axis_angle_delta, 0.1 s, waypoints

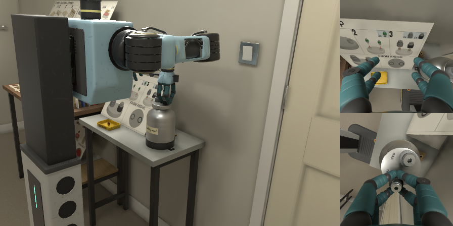R 446 76 222, -1 1 -100, 92 38 0, 0, tips 19 -5 130, 19 6 130, -19 7 130, -19 -8 130. L 445 325 296, 52 2 -85, 4 -100 0, 70, tips 19 43 131, 19 -43 131, -19 -43 131, -19 43 131. Base. Camera -413 -844 588, 66 68 -32, 73 -68 4

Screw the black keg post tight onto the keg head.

right position: -0.1 -0.2 0.1; rotation: -0.01 0.01 -1.00 38.0; thumb: -0.1 1.1 -0.6; index: 0.0 -1.6 -0.9; middle: 0.0 -1.7 -0.9; ring: 0.0 1.5 -0.8
left position: 0.0 -0.1 0.0; thumb: 0.0 0.0 0.0; index: 0.0 0.0 0.0; middle: 0.0 0.0 0.0; ring: 0.0 0.0 0.0
base: 0.0 0.1 0.0
